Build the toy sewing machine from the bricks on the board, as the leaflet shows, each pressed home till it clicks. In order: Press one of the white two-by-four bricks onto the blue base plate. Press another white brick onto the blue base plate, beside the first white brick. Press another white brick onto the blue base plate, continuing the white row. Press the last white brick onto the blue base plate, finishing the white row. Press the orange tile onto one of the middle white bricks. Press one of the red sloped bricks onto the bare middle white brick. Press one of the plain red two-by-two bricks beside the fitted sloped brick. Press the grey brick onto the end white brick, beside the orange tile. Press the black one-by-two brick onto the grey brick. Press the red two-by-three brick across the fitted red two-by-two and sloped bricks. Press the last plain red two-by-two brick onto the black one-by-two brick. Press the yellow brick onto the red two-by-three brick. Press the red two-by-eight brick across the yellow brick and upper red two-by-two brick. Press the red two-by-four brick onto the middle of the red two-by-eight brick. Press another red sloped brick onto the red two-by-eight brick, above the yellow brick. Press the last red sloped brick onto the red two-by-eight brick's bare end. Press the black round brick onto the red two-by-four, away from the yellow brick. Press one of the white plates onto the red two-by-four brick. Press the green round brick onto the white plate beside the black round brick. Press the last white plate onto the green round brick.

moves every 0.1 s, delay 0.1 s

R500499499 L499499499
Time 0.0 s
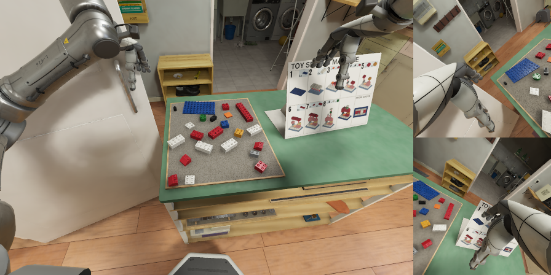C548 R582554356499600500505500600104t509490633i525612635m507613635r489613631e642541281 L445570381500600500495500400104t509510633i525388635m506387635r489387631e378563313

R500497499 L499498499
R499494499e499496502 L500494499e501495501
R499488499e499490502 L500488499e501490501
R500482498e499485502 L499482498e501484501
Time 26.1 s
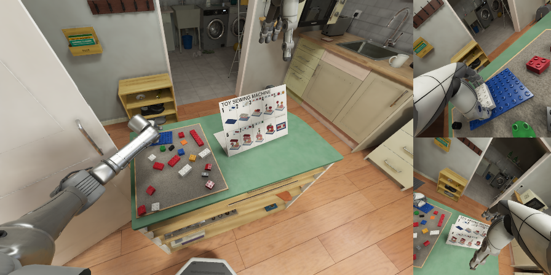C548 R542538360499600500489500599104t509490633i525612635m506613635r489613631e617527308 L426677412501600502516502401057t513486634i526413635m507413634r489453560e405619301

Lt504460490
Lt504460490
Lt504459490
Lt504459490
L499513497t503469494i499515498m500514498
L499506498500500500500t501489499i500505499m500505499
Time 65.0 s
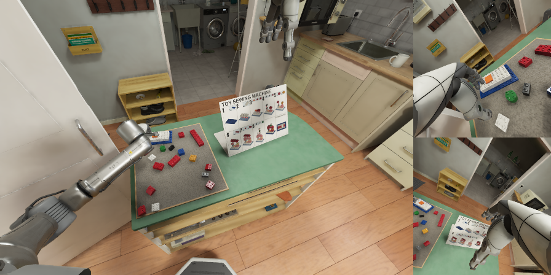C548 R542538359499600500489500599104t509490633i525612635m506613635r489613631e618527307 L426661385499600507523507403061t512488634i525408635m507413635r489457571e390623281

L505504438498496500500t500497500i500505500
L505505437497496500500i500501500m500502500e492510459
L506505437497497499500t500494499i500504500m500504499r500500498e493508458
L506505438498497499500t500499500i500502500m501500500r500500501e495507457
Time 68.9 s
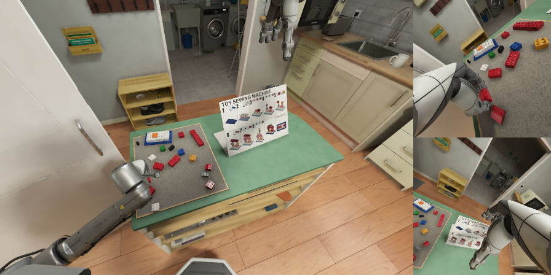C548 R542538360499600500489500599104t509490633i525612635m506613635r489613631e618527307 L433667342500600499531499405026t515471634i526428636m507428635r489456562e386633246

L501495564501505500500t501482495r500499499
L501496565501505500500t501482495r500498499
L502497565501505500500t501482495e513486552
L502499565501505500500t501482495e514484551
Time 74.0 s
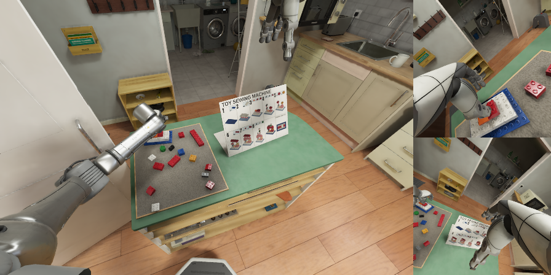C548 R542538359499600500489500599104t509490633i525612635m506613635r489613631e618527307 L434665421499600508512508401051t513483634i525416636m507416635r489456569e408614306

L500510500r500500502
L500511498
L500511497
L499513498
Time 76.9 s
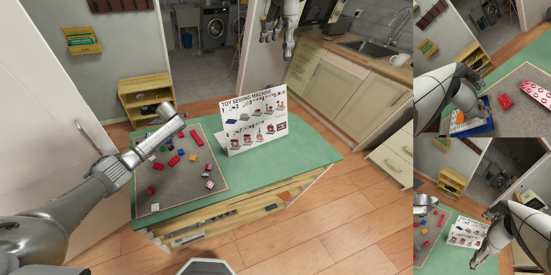C548 R542538359499600500489500599104t509490633i525612635m506613635r489613631e617527306 L456666418499600501529501404051t513483634i525415636m507416635r489457571e424615310

L517514495499495499500
L508512497e512497504
L502507499
hold
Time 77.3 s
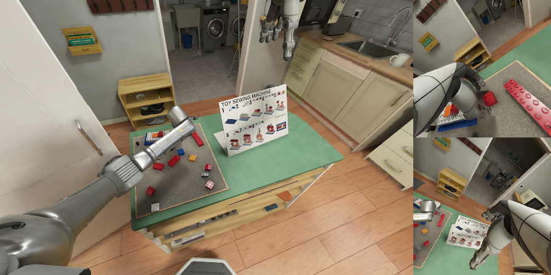C548 R542538359499600500489500599104t509490633i525612635m506613635r489613631e617527307 L463672417500600500534500406051t513483634i525415636m507416635r489457571e433616311

hold
hold
hold
L499499498
hold
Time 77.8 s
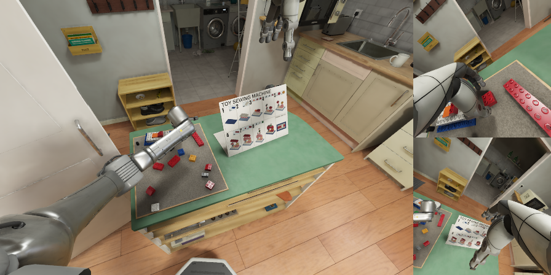C548 R542538359499600500489500599104t509490633i525612635m506613635r489613631e618527307 L463672417500600500534500406051t513483634i525415636m507416635r489457571e433615312

hold
hold
L499508499t500497500i500504500m500503500
L499516499500500501500t501494500i500507500m500507500
L500515498t502490500i500510500m500510500
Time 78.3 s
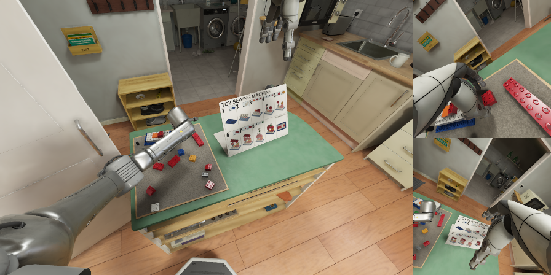C548 R542538359499600500489500599104t509490633i525612635m506613635r489613631e618527307 L462675417500600500534500406048t513482634i525417636m507417635r489457571e433615312

L500507498t502489500i500511500m500511500
Lt502490500i500511500m500511500
Lt501491500i500506499m500505500
Lt500495499m500502499
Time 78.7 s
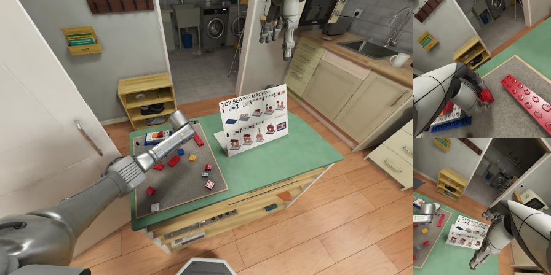C548 R542538359499600500489500599104t509490633i525612635m506613635r489613631e617527307 L462678417499600500534500406028t515473634i526429636m507429636r489457571e435616311

Lt502480494i499509497m499508496r500500497
Lt503467487i498516494m499515493
L499498499t504464485i497518493m499517492r500500497
L496491498500501500500t504464485i497521493m499519492r500500497
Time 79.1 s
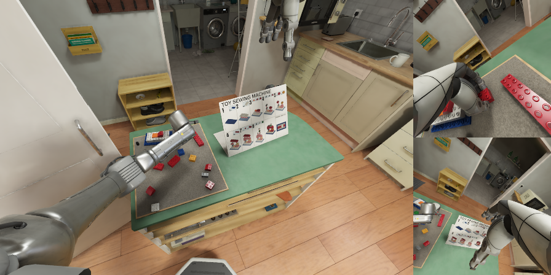C548 R542538359499600500489500599104t509490633i525612635m506613635r489613631e618527307 L462678417499600500534500406026t515471634i526429635m507429635r489457569e435616311

L490483497500503500500t504464485r500500497
L477477495500508499500t504464485r500500497
L464476493500512499500t504464485r500500497
L459482492500513499500t504464485r500499497
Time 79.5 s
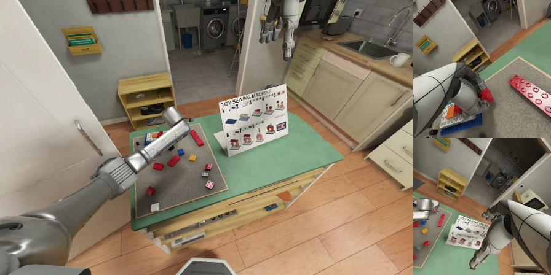C548 R542538359499600500489500599104t509490633i525612635m506613635r489613631e617527307 L456671415500600500527500404025t515470634i525429635m506429635r489456565e428616310

L463489493500512500500t504464485r500499497
L474498495500509500500t503464485e475495496
L485505497500505500500t503464485r500499498
Lt503464485
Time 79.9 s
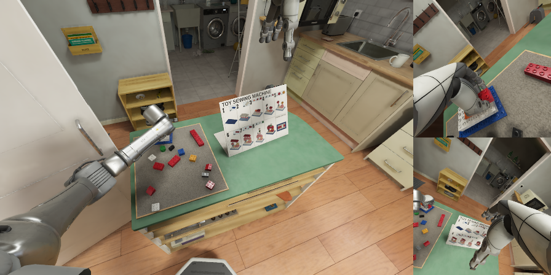C548 R542538359499600500489500599104t509490633i525612635m506613635r489613631e618527307 L444668414500600500512500401025t515470634i525429635m506429635r489455562e413616306

L499501499t503464485r500499499
L500499499500500499500t503464485r499498499
Lt503464485
L500499498500500500500t503464485
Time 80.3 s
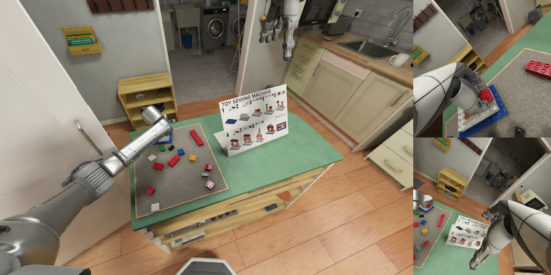C548 R542538359499600500489500599104t509490633i525612635m506613635r489613631e618527307 L442669414500600500511500401025t515470634i525429635m506429635r489454560e411616305

Lt503464485
Lt503464485
Lt503464485
Lt503464485
Lt503464485
L499499499t503464485
L498500499501501499500t503464485
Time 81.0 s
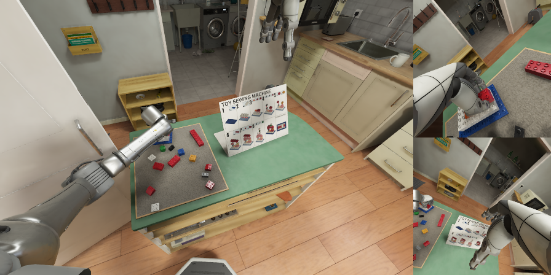C548 R542538359499600500489500599104t509490633i525612635m506613635r489613631e618527307 L443669414500600500511500401025t515470634i525429635m506429635r488453560e411616305

L496502498t502464485
L497503498t502464485
L498502499t502464485
L499501499t502464485
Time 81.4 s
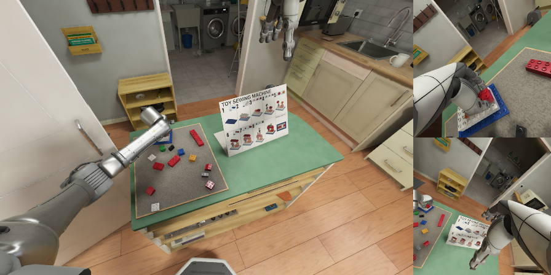C548 R542538359499600500489500599104t509490633i525612635m506613635r489613631e618527307 L442670414501600501510501401025t515470634i525429635m506429635r488453560e411616305

L498500499t502464485
L499500500t502464485
Lt502464485
L500500500t502464485
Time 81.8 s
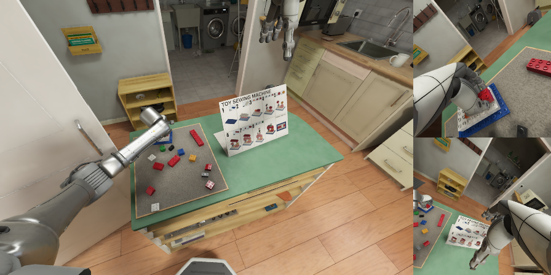C548 R542538359499600500489500599104t509490633i525612635m506613635r489613631e618527307 L441670414501600501510501401025t515471634i525429635m506429635r488453560e411616305

L499501499t502464485
L500504498t502464485
L500507497t502464485
L500509498t502464485
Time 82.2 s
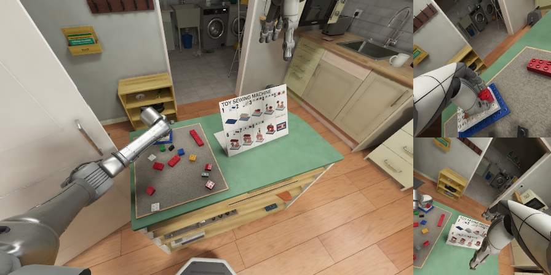C548 R542538359499600500489500599104t509490633i525612635m506613635r489613631e618527307 L441671414501600501510501401025t515471634i525429635m506429635r488453560e411616305

L500511498t502464485
L500512498t501464485
L500513497t501464486m500518493
Lt504464486
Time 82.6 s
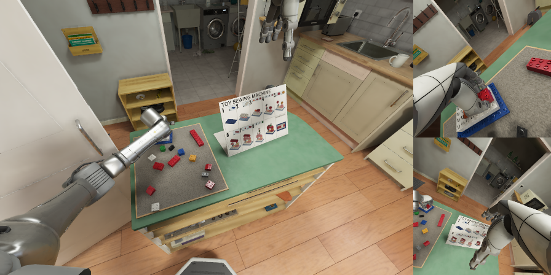C548 R542538359499600500489500599104t509490633i525612635m506613635r489613631e617527308 L441672415501600502510502401025t515471634i525429635m506429635r488453560e412616306

Lt504464486
Lt504464486
L500513497t504464486
L500511497t503472490i498515495m499514495
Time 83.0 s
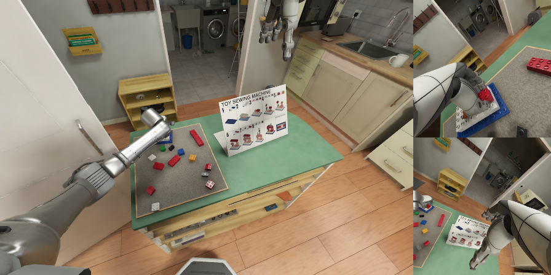C548 R542538360499600500489500599104t509490633i525612635m506613635r489613631e617527308 L441672415501600502510502401025t515471634i525429635m507430634r488453560e412616306

L500505498t501490498i499505499m500505499
L500499499500500500500t500501500i500499500m501500500
L500498499m500499500
L500498498i500499500m500499500
Lt500499500i500499500m500499500
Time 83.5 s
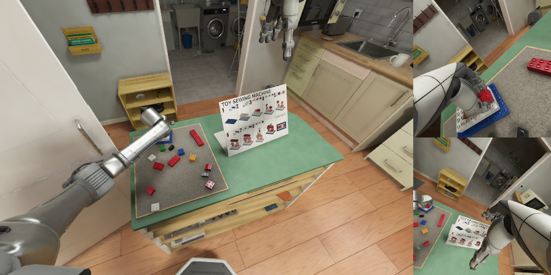C548 R542538359499600500489500599104t509490633i525612635m506613635r489613631e618527307 L441671414501600502510502401029t515474634i525428635m507429635r488453560e412616305

L500496497t500502500i500497500m500497500
L502490495500502500500t499505500i500493500m500493500r500502503
L506484492500506500500t499509500i500491500m500489500r500501505
L514484483500513500500t499508500i500491500m500490500r500501506
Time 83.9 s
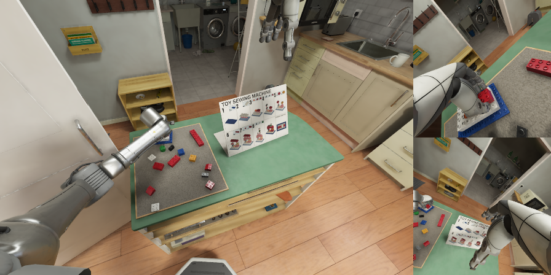C548 R542538359499600500489500599104t509490633i525612635m506613635r489613631e618527307 L441671414501600502510502401032t514474634i525426635m507426635r488453560e411616304

L522486474500519500500m500494500r501501506
L529490466500525500500r501501505
L533493461499529500500r501502504e477495491
L535496459499531499500r500501503
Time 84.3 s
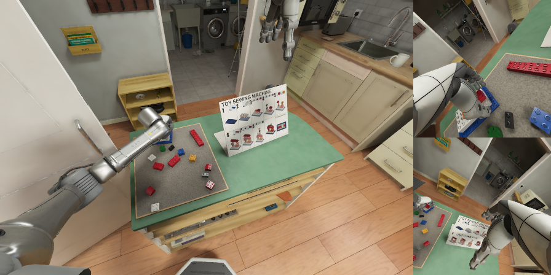C548 R542538359499600500489500599104t509490633i525612635m506613635r489613631e618527307 L450665404500600502484502401051t513483634i525416635m507415635r489455568e403617300

L536498459499532499500
L536500459499532500500
L537501459499532500500
L536501459499531500500
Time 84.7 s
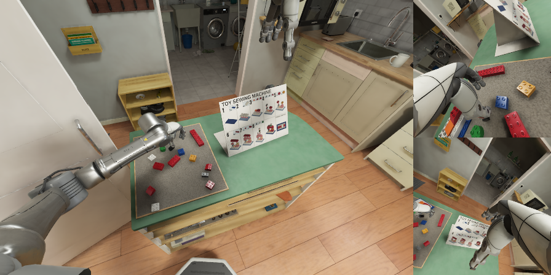C548 R542538359499600500489500599104t509490633i525612635m506613635r489613631e618527307 L464664388500600502443502418052t513483634i525416635m507415635r489456571e395614297

L536502459499531499500
L536503459498532500500
L536504459499532500500
L536505460499531500500
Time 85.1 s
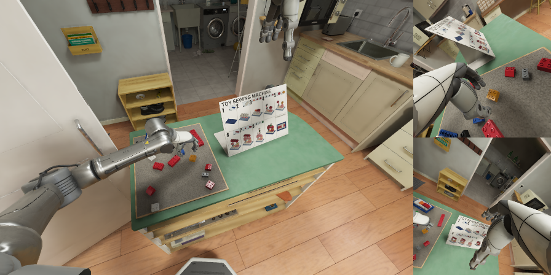C548 R542538359499600500489500599104t509490633i525612635m506613635r489613631e618527307 L479665371500600501413500450052t513483634i525416635m507415635r489456571e393610299

L536507460499530499500
L532508464499528500500
L527509469499524500500
L519510479499516500500
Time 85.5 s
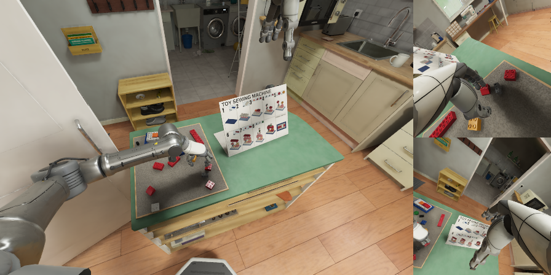C548 R542538359499600500489500599104t509490633i525612635m506613635r489613631e618527307 L492668357500600500401500486052t513483634i525416635m507415635r489456571e397608304

L511509487499509499500
L504505494500504500500
L501501497500502500500
hold
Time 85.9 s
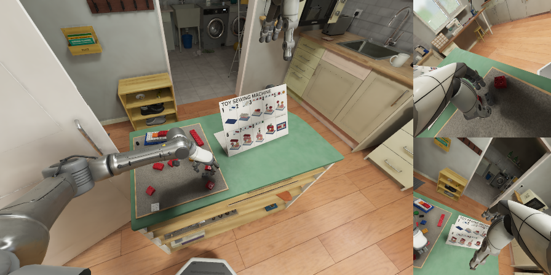C548 R542538359499600500489500599104t509490633i525612635m506613635r489613631e617527307 L498672349500600500400500507052t513483634i525416635m507415635r489456571e401609306

hold
hold
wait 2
L500509499500499500500t501496500i500504500m500503500
L500517499t501493500i500507500m500507500
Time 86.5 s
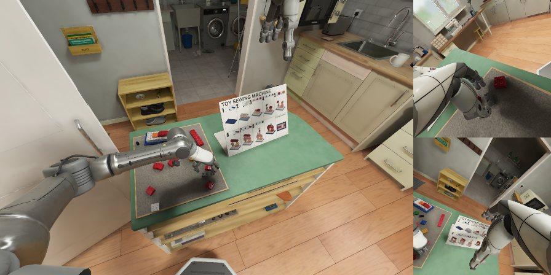C548 R542538359499600500489500599104t509490633i525612635m506613635r489613631e618527307 L498672349500600500400500508052t513483634i525416635m507415635r489456571e401609307

L499515498500499500500t502490500i500510500m500510500
L499507499t502489500i500511500m500511500
Lt502490500i500511500m500511500
L500500499t501491500i500505500m500510500
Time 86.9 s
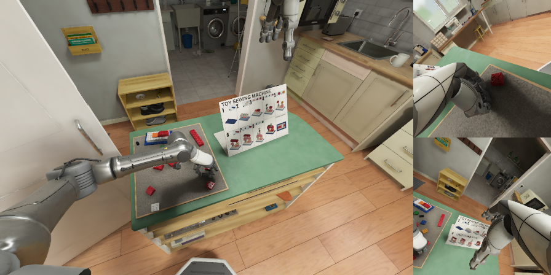C548 R542538359499600500489500599104t509490633i525612635m506613635r489613631e618527307 L498677349500600499400500506032t515474634i525426636m507425635r489456571e402611305

Lt500499499i500502499m500501499
Lt501491497i499504498m500502498r500500498
Lt501484495i499508497m499506496r500500497
L499498500t501482495i499509498m499507497r500500497
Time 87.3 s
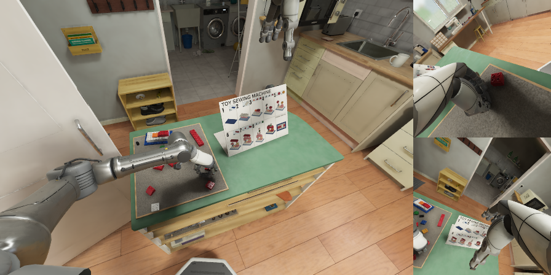C548 R542538359499600500489500599104t509490633i525612635m506613635r489613631e618527307 L498677349500600500400500506028t515473634i525429635m507428635r489456571e402611305

L497492502501498500500t501483495m500508497r500500497
L492484505501495500500t501483496i499510498r500500497
L482479511500489500500t501483496r500500497
L472478519500483499500t501483495r500500497
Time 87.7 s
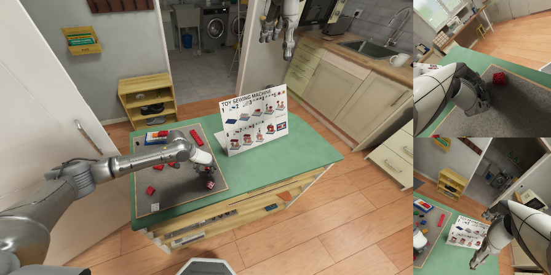C548 R542538359499600500489500599104t509490633i525612635m506613635r489613631e617527307 L497675350500600500400500503026t515471633i526429636m507428635r489456567e400610305

L462480527500477499500t501483495r500499497
L456482532500473500500t501483495r500499497
L453484534500471500500t501483496r500499497
L453487535500471500500t501483496r500499498
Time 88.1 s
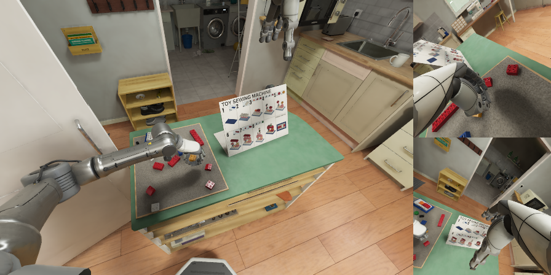C548 R542538359499600500489500599104t509490633i525612635m506613635r489613631e618527307 L483666361500600500404500473026t515471634i526429636m507428635r489455563e391608301

L453489535500471501500t501483496
L453491535501471501500t501483495r500498499
L453492535501470501500t501483495
L453494534501470501500t502483495
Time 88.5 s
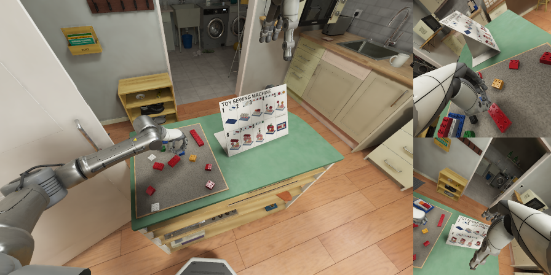C548 R542538359499600500489500599104t509490633i525612635m506613635r489613631e618527307 L464662376500600500423500436026t515471634i526429636m507428635r489454561e385607295

L453495535501471500500t502483495
L453496535500471501500t502483496
L453498534500470501500t502483496i498510497
L454500535501470501500t502483496
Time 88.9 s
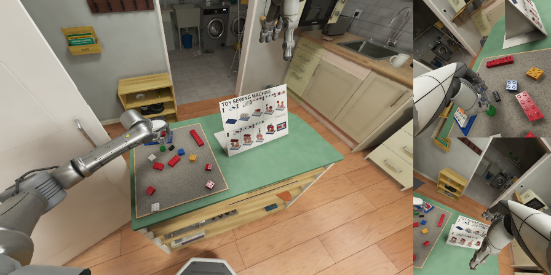C548 R542538359499600500489500599104t509490633i525612635m506613635r489613631e618527307 L444660391501600499456500410026t515471634i526429636m507428635r489453560e385609294

L455504533501472501500t502483495
L459507531501474501500t502483495
L467513525501478501500t502482495
L476517518501484502500t502483495
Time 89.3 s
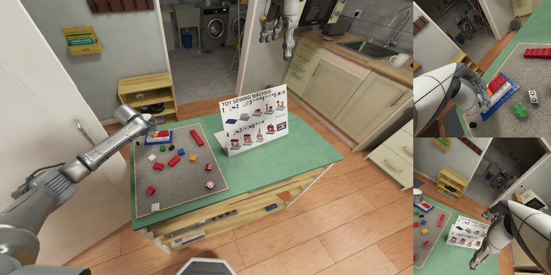C548 R542538359499600500489500599104t509490633i525612635m506613635r489613631e618527307 L425661405501600499495500400026t515471634i526429636m507428635r489453560e390610297

L487518509500491502500t502483495
L495514503t502483495
L500508500501499501500t502483495
Lt502483495m499507498
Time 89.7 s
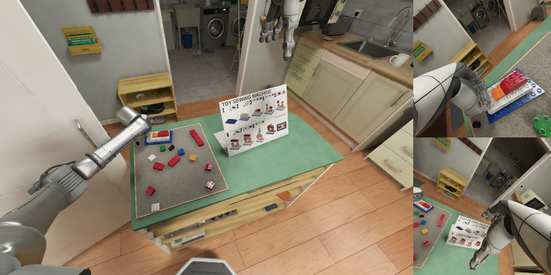C548 R542538359499600500489500599104t509490633i525612635m506613635r489613631e618527307 L418668411500600499511499401026t515471634i526429636m507428635r489453560e396612300

L501500498t502483495
Lt502483495
Lt502483495
Lt502483495
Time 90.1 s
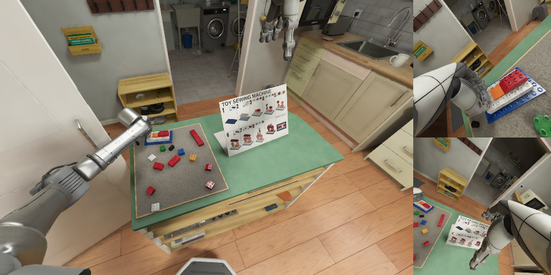C548 R542538359499600500489500599104t509490633i525612635m506613635r489613631e618527307 L418669411499600500511500401026t515471634i526429636m506429635r489453560e396613300

Lt502483496
Lt502483496
Lt502483496
Lt502483495
L501499499t502483495
L502500500501499498500t502483495
